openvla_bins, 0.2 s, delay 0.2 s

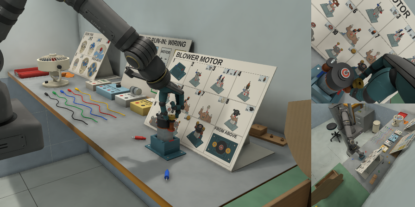R 46 34 840, 0 95 31, 83 -17 53, 13, tips 14 22 105, 12 57 106, 6 37 61. Base. Camera 411, -1 -95 -30

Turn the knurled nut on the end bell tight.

128 128 128 128 128 128 11 126 132 128 131 124 128 128 128 128 128 128 128
